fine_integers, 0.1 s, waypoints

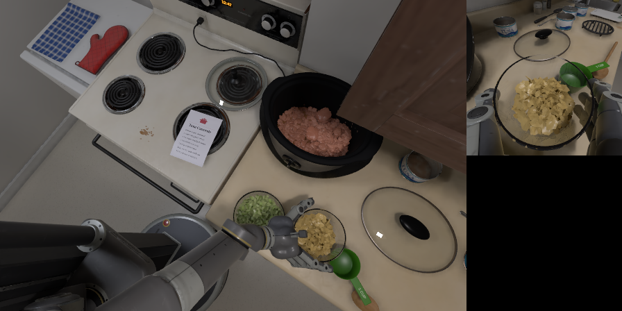R 482 506 75, 64 46 -61, 58 -82 0, 152, tips 0 -99 172, 30 91 178, 0 81 178, -30 75 178. Camera 359 423 879, -26 20 -94, 84 54 -12
48151,50581,7501,-24836,-7861,-12138,15230,0,-9914,17205,3034,9061,17782,0,8067,17818,-3034,7484,17779

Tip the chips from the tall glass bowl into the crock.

48031,50581,7532,-24833,-7863,-12141,11880,0,-7017,18196,3034,7809,18197,0,6757,18025,-3034,6441,17971
